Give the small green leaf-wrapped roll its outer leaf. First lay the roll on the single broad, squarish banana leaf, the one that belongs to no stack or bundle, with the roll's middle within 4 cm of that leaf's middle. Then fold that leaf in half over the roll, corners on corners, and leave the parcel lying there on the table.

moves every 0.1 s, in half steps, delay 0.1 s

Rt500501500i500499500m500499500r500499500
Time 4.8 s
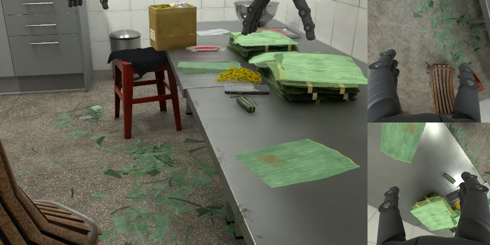C523 R553542491500600500417500556126t500425645i523574647m500574647r477574647e499478425 L416543625500600500583500444126t500576645i523426647m500426647r477426647e368494555

R496508509500510500500t500509500i500491500m500491500r500491500
R492520521500524500500t500512500i500488500m500488500r500488500
R488528528502532499500t500511500i500489500m500489500r500489500
R488526528502534499500t500509499i500490499m500490499r500490499
R491524524502536499500t500507499i500489499m500489499r500489499
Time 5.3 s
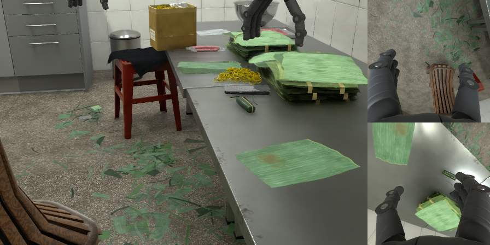C523 R551548496500600501432500573105t500437646i523560647m500560647r477560647e495483431 L416543625500600500583500444126t500576645i523426647m500426647r477426647e368494555

R493522523502536499500t500506500i500489500m500489500r500489500
R492520521502536499500t500506500i500488500m500488500r500488500
R491518519503536501500t500507500i500487500m500487500r500487500
R492518518503536501500t500508500i500488500m500488500r500488500
R494518517502536499500t500509500i500488500m500488500r500488500
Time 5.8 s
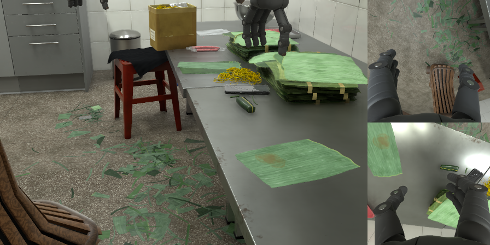C523 R549553501500600502458498591081t500445645i523544647m500544647r477544647e492486436 L416543625500600500583500444126t500576645i523426647m500426647r477426647e368494555

R494518517500536500500t500510500i500495500m500495500r500495500
R492516518500534500500t500510500i500495500m500495500r500495500
R493516516502534499500t500511500
R493518516502536499500t500510499
R495518515502536499500t500503500i500497500m500497500r500497500
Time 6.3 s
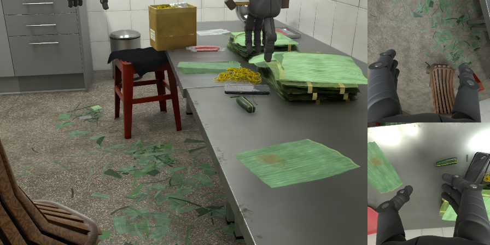C523 R547559507502600503494498600058t500459645i523535647m500535647r477535647e489490442 L416543625500600500583500444126t500576645i523426647m500426647r477426647e368494555

R493516516502536499500t500514498i500491499m500491499r500491499
R494516513502536499500t500504500i500498500m500498500r500498500
R495518515502536499500t500516497i500494499m500494499r500494499
R495518515502536499500t500498500i500504500m500504500r500504500
R495518515503534501500
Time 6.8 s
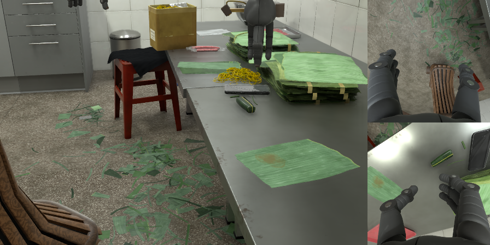C523 R546564511503600503529496596041t500471644i523529646m500529646r477529646e486492447 L416543625500600500583500444126t500576645i523426647m500426647r477426647e368494555

R494518513502534499500
R493518511502536499500 L499498498
R494520513502536499500
R495522515500536500500
R494522517500536500500
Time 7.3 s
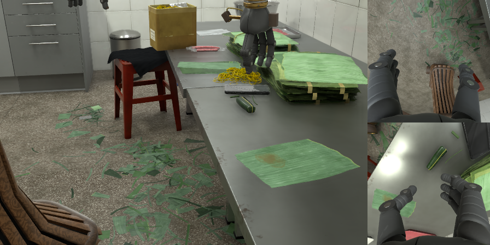C523 R544570514505600503560495580051t500465645i523533646m500533646r477533646e483494452 L416542625500600500583500444126t500576645i523426647m500426647r477426647e368494555

R494522517502534499500
R494522513502534499500
R494522510503536501500
R495524512502536499500
R495528515502536499500
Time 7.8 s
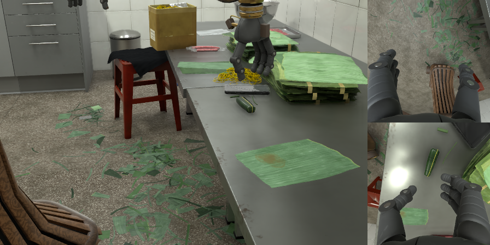C523 R543575518505600503581494558051t500464645i523533646m500533646r477533646e482495457 L416543625500600500583500444126t500576645i523426647m500426647r477426647e368494555

R493532516502536499500
R493534516502536499500
R492536518502530499500
R492540518502520499500
R496530514500512500500
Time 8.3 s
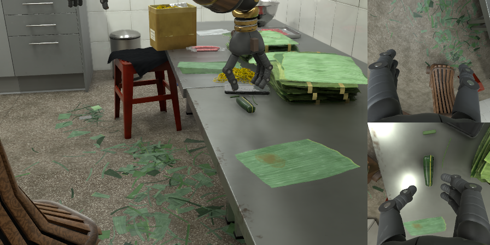C523 R541586523507600502596493528051t500464645i523533646m500533646r477533646e481494467 L416543625500600500583500444126t500576645i523426647m500426647r477426647e368494555

R497512506500504500500
hold
hold
hold
R502500499
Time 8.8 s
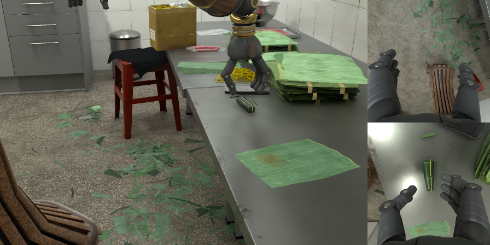C523 R541588524507600502596493526051t500464645i523533646m500533646r477533646e481494469 L416542625500600500583500444126t500576645i523426647m500426647r477426647e368494555

R502502499
R500512500e500512500 L498512501e500512500
R500526500e500530500 L500528500e500530500
R500538500e499542498 L500538500e500540500
R500540500e499544498 L500538500e500542500
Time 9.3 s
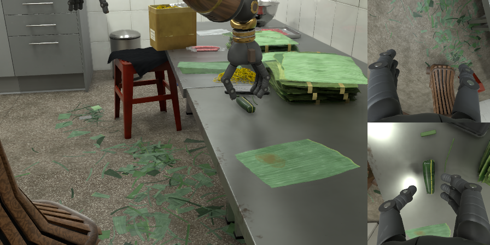C523 R541594524507600502596493527051t500464645i523533646m500533646r477533646e481499469 L416548625500600500583500444126t500576645i523426647m500426647r477426647e368499555

R500532500e499534498 L500532500e500534500
R500514500e499518498 L499516498e500518500
hold
R499500498
hold
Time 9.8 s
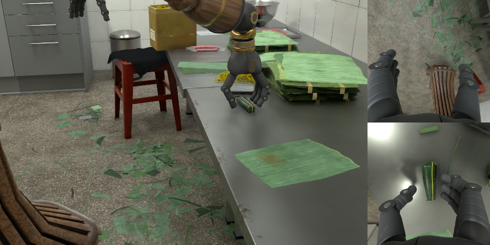C523 R541598524507600502596493527051t500464645i523533646m500533646r477533646e481504469 L416552625500600500583500444126t500576645i523426647m500426647r477426647e368504555

hold
R502506503498500504500t500502500i500498500m500498500r500498500
R504510507498500508500t500505500i500496500m500496500r500496500 L500500500
R505510509498500508500
R503510505498498508500t500508499i500496500m500496500r500496500
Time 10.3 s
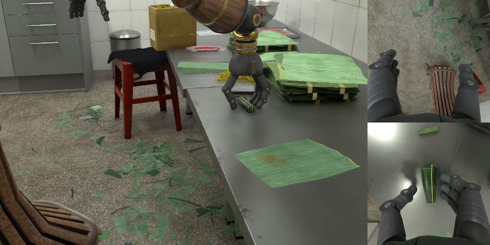C523 R541600525503600501596497527047t500466645i523531646m500531646r477531646e483502473 L416553625500600500583500444126t500576645i523426647m500426647r477426647e368504555

R500508504t500520495i500491498m500491498r500491498
Rt500529490i500486497m500486497r500486497
Rt500497501i500501501m500501501r500501501
Ri500506502m500506502r500506502
Rt500484504i500508502m500508502r500508502
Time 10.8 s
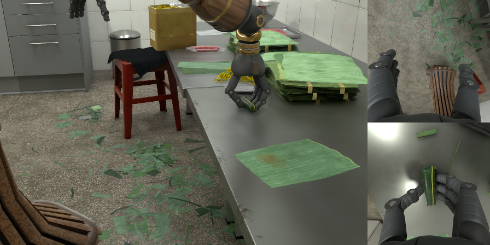C523 R542600526500600500596499527026t500480642i523523645m500524645r477523645e486499477 L416553625500600500583500444126t500576645i523426647m500426647r477426647e368504555

Rt500491502i500508502m500508502r500508502
Rt500502501i500498501m500498501r500498501
R498504497t500503501
R498502497t500504500i500495500m500495500r500495500
Rt500505500i500494500m500494500r500495500
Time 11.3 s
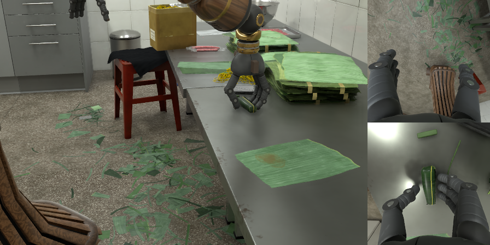C523 R542600526501600500596499527036t500472645i523526647m500526647r477526647e485499476 L416553625500600500583500444126t500576645i523426647m500426647r477426647e368504555

Rt500505500i500494500m500494500r500494500
Rt500505500i500495500m500495500r500495500
Rt500505500i500494500m500494500r500495500
Rt500505500i500494500m500494500r500495500
Rt500500499i500494500m500498500r500494500
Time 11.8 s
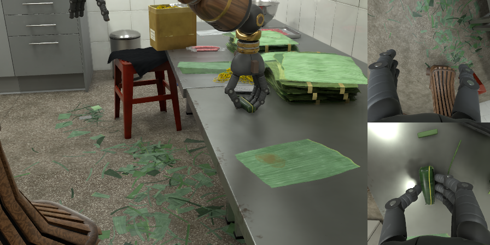C523 R542600526500600500596500527025t500477645i523519647m500520647r477520647e485499476 L416552625500600500583500444126t500576645i523426647m500426647r477426647e368504555

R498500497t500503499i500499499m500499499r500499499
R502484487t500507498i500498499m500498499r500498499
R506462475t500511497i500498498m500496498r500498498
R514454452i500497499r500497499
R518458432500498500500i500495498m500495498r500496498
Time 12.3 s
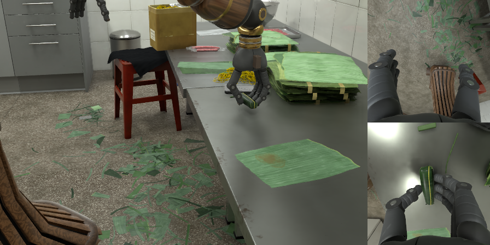C523 R543594522500600500596500528022t500479645i523518647m500518646r477518646e484501471 L416553625500600500583500444126t500576645i523426647m500426647r477426647e368504555

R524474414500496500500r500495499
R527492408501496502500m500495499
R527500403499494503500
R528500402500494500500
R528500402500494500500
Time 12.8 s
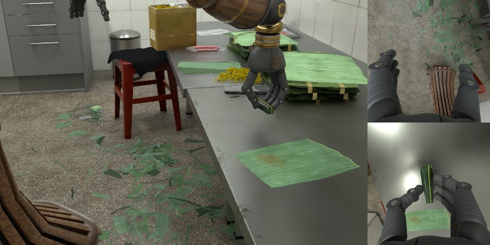C523 R551590495500600500595500532013t500484643i523515645m500515646r477515646e488501445 L416553625500600500583500444126t500576645i523426647m500426647r477426647e368504555

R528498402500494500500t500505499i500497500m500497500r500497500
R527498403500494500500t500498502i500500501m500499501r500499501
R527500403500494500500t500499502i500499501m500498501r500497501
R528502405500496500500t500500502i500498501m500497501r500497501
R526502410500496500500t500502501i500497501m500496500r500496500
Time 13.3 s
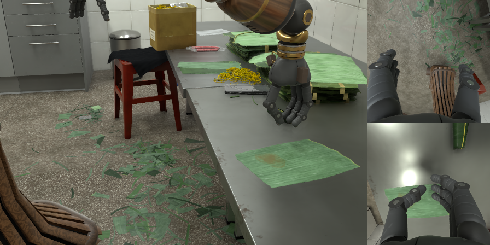C523 R558590471500600500593500537010t500485644i523513646m500513646r477512647e492495431 L416553625500600500583500444126t500576645i523426647m500426647r477426647e368504555

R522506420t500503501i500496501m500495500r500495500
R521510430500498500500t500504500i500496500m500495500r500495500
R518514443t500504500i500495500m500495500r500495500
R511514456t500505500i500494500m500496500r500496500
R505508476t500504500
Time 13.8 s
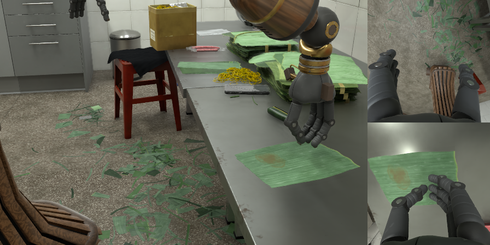C523 R564593450500600500592500539000t500490645i523507647m500506647r477505647e496490424 L416553625500600500583500444126t500576645i523426647m500426647r477426647e368504555

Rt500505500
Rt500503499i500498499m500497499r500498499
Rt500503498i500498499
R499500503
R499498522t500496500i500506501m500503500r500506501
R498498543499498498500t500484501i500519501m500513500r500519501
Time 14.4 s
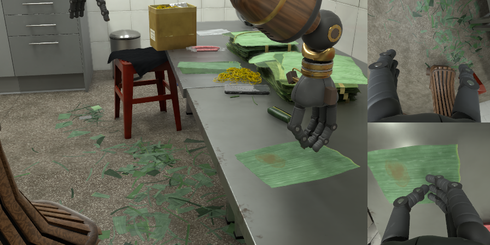C523 R564593450500600500592500539000t500492645i523503646m500506647r477503646e496490425 L416553625500600500583500444126t500576645i523426647m500426647r477426647e368504555

R498496564501498497500t500476501i500525501m500519500r500526501
R496496576501498497500t500478500i500519500m500523499r500520500
R495496586501496497500i500515499r500515499
R495496591502496496500
R495494591502496496500r500505500
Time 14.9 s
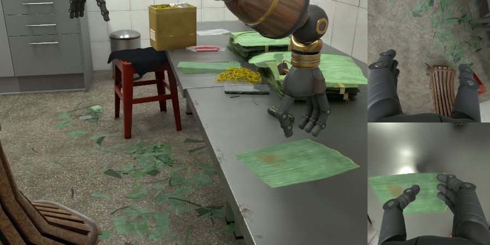C523 R563593470502600501591498541043t500468645i523528647m500529647r477529647e495495436 L416553625500600500583500444126t500576645i523426647m500426647r477426647e368504555

R495494591501496495500
R496496588
R496496584501498497500
R495496575501498497500
R496496565501498497500
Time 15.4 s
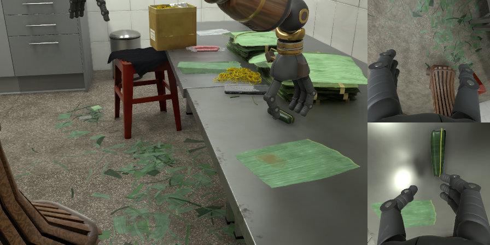C523 R562591492505600502590494543048t500466645i523532646m500532646r477532647e494498449 L416553625500600500583500444126t500576645i523426647m500426647r477426647e368504555

R499496554
R499498542
R498498524
hold
hold
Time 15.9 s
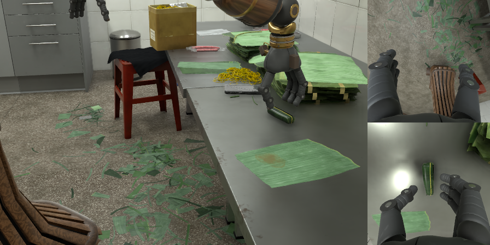C523 R561591506506600503589493544048t500466645i523532646m500532646r477532647e493498459 L416553625500600500583500444126t500576645i523426647m500426647r477426647e368504555

hold
hold
R500514500t500504500i500496500m500496500r500496500
R503528501t500505499i500498500m500498500r500497499
R501532502t500516496i500492499m500492499r500492498
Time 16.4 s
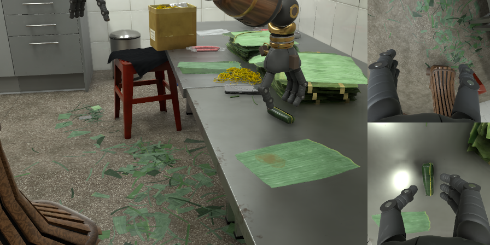C523 R562593505506600503589493544045t500467645i523530646m500531646r477531647e494497462 L416553625500600500583500444126t500576645i523426647m500426647r477426647e368504555

R500528500t500504499i500499500m500499500r500498500 L499498498
R499522498t500513497i500493499m500493499r500493499
R501516497500500500500t500495502i500501501m500501501r500502501
R502510499t500494502
Ri500503501r500503501 L500500500
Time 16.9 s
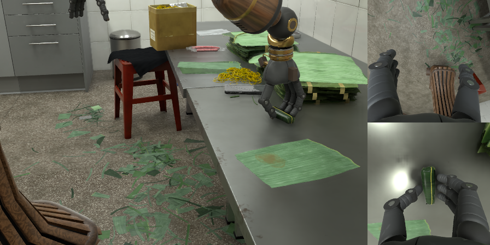C523 R562600506506600503589493544031t500477643i523525646m500526646r477525646e496494469 L416552625500600500583500444126t500576645i523426647m500426647r477426647e368504555

hold
Rt500494501
Rt500501501i500495500m500495500r500496500
Rt500503501r500495500 L497500499
R496502500i500495500m500494500r500495500
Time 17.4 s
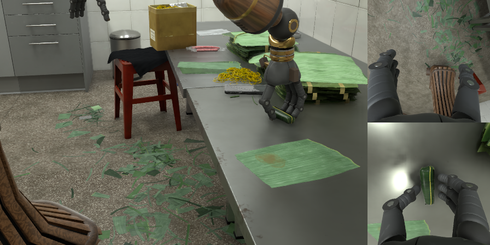C523 R562599506506600503589493544034t500474644i523526647m500526647r477526647e496494469 L416552625500600500582500443126t500576645i523426647m500426647r477426647e368504555

Rt500504501i500495500m500494500r500495500
Rt500504500i500495500m500495500r500495500
Rt500505500i500495500m500494500r500495500
Rt500501500i500495500m500499500r500495500
Ri500499500r500495500
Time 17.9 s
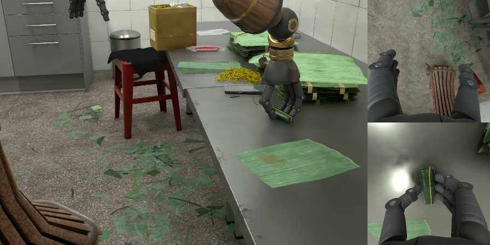C523 R562599506506600503589494544025t500477645i523519647m500519647r477520647e496494468 L416553625500600500583500444126t500576645i523426647m500426647r477426647e368504555

Rt500503499i500498499m500497499r500499499
R500500500t500507498i500497499m500496499r500499499
R500482488t500510497i500496498m500494498r500498498 L500498500
R502460476r500497499
R500452453i500496498r500496499 L498498501
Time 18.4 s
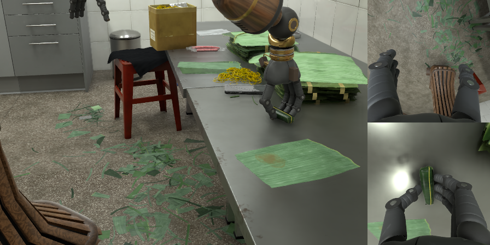C523 R562598505506600503589493544023t500478645i523518647m500518647r477518646e495496465 L416553625500600500582500443126t500576645i523426647m500426647r477426647e368504555

R500458433500502500500i500496499
R500476414
R501492402501504502500
R502498397
R502498397502504499500
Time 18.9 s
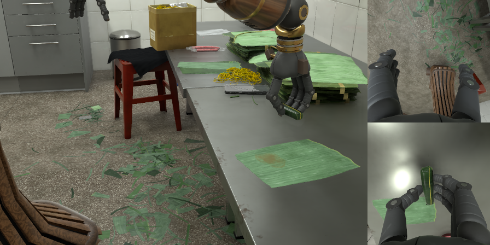C523 R562589485506600502590493543020t500480644i523517646m500517646r477517646e493497440 L416552625500600500583500444126t500576645i523426647m500426647r477426647e368504555

R500498398500504500500
R501500402500504500500
R503504415500504500500
R501510427
R502514441
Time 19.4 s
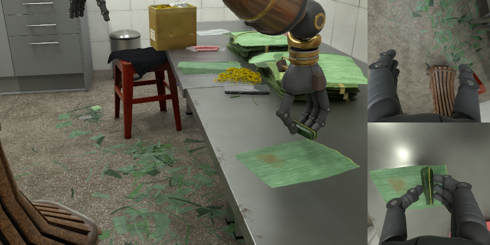C523 R563590456507600502592493539019t500480644i523517646m500517646r477517646e494489419 L416552625500600500583500444126t500576645i523426647m500426647r477426647e368504555

R500514453
R498510473
R498504489 L503500501
hold
hold
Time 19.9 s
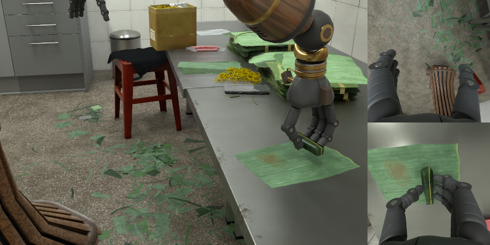C523 R564593448506600502592493539019t500480644i523517646m500517646r477517646e494488417 L416553625500600500583500444126t500576645i523426647m500426647r477426647e368504555

hold
hold
hold
R499500503
hold
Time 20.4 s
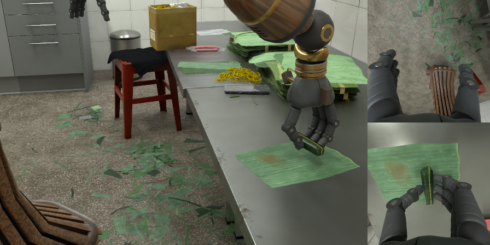C523 R564593448506600502592493539019t500480644i523517646m500517646r477517646e494488417 L416552625500600500582500443126t500576645i523426647m500426647r477426647e368504555

R498498501 L497498499
hold
L498500501
R501508506
R501522506
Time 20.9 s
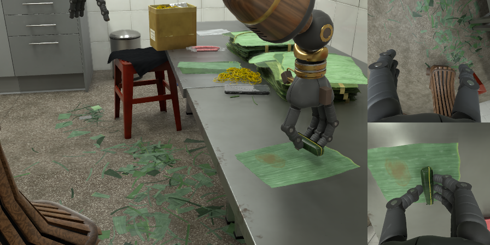C523 R564593449507600502592493539019t500480644i523517646m500517646r477517646e493489418 L416553625500600500583500444126t500576645i523426647m500426647r477426647e367504555

R501530506
R500526504
R500516500
R499506498
hold
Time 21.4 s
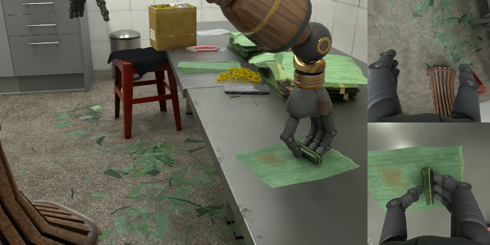C523 R564599450506600502592493539019t500480644i523517646m500517646r477517646e494492425 L416553625500600500583500444126t500576645i523426647m500426647r477426647e367504555

R499500498
hold
hold
hold
hold
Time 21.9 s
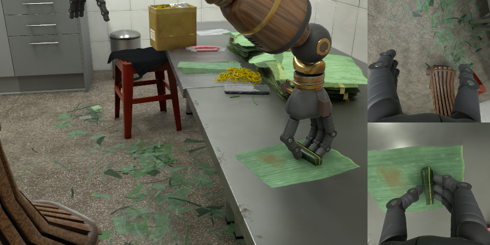C523 R564599450506600502592493539019t500480644i523517646m500517646r477517646e494492425 L416553625500600500583500444126t500576645i523426647m500426647r477426647e368504555

L500498500
R498498497 L499498498
R500498496 L499498498
L503500501
hold
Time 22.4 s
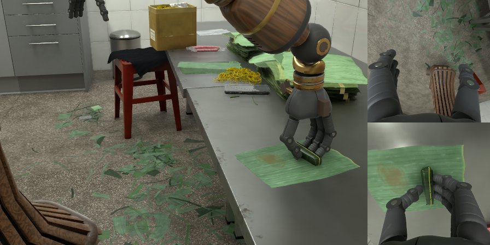C523 R564599450507600502592493539019t500480644i523517646m500517646r477517646e494492425 L415552625500600500583500444126t500576645i523426647m500426647r477426647e367504554

Rt500505498
R499496498t500502500i500499500m500499500r500499500
Rt500499500i500501500m500501500r500501500
R499496498t500498500i500502500m500502500r500502500
Rt500497500i500504500m500504500r500504500
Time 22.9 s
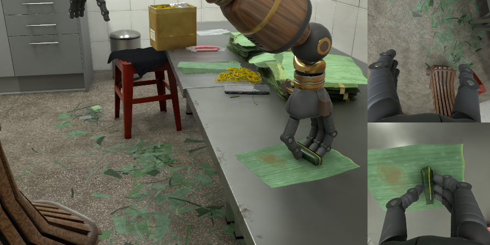C523 R564599449506600502592493539022t500479645i523518646m500518646r477518646e494492424 L416552625500600500583500444126t500576645i523426647m500426647r477426647e368504555

R504502502497500506500t500496500i500505500m500505500r500505500
R502508503495500512500t500493500i500507500m500507500r500507500
R499508503497500511500i500506500m500506500r500506500
R498504501t500496500
R486502496i500503500m500503500
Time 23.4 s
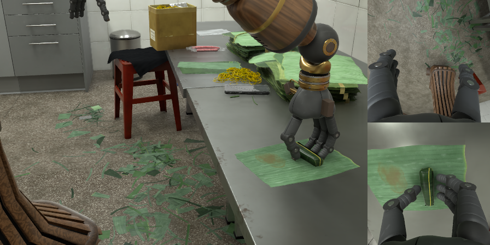C523 R564600450500600500592500539034t500473644i523525646m500525646r477525646e496492430 L416553625500600500582500443126t500576645i523426647m500426647r477426647e368504555

R474502492r500502501 L499496498
R461504493t500498501m500502501r500502501
R449502495i500502501
R439502494i500501501
R438504493
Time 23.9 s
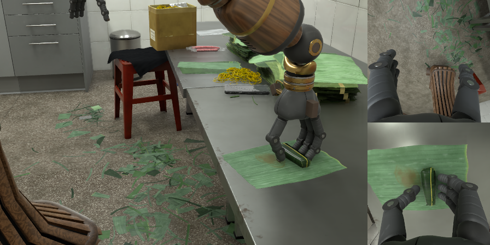C523 R553600448500600500592500539038t500472645i523527647m500527647r477527647e489492418 L416553625500600500583500444126t500576645i523426647m500426647r477426647e368504555

R444504491 L499498498
R451504492t500498500
R461504493 L502500499
R468504493i500499500
R481504495
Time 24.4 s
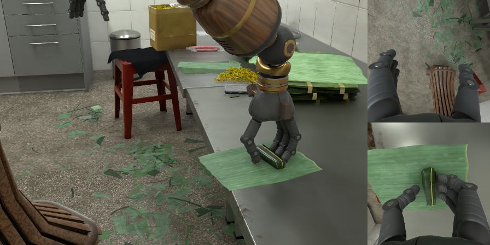C523 R541600447500600500592499539039t500471645i523527647m500527647r477528647e484490409 L416553625500600500583500444126t500576645i523426647m500426647r477426647e368504555

hold
hold
hold
hold
Rt500500501i500500499
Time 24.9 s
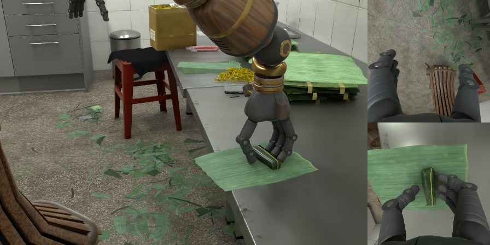C523 R541600447500600500592499540039t500470645i523527647m500527647r477527647e483490408 L415552625500600500583500444126t500576645i523426647m500426647r477426647e367504554

R499500498t500495500i500504499m500505499r500505499
R499480498t500485500i500514499m500515499r500515499
R495458496t500474499i500521500m500524499r500523499
R471456487t500473499i500526500m500526500r500526500
R443470478t500474499i500523500m500523500r500523500
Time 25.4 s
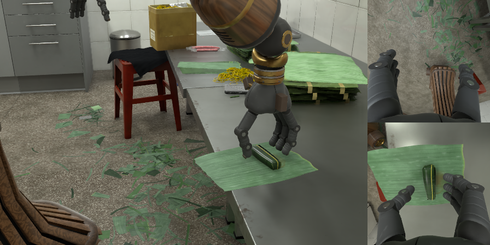C523 R538593445500600500592500539079t500451645i523545647m500548646r477547646e485484401 L416552625500600500583500444126t500576645i523426647m500426647r477426647e368504555

R422488469500502500500t500473499i500528500m500526500r500526500
R410502465t500481500m500518500
R408510466m500512500
R409512468t500494500i500504500r500504500
R410512469t500498500m500501500
